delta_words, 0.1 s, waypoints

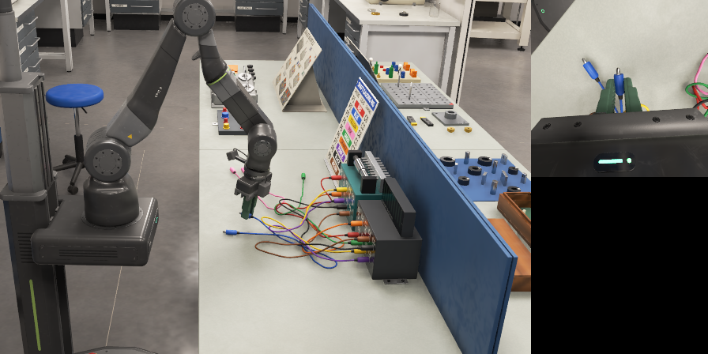R -20 873 1679, -15 98 10, 53 0 85, 13. Base. Camera 1786, 1 41 91, 100 -3 0

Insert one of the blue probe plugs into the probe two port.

R right 22 up 15 away 14 cw 11 close 12 B500500500
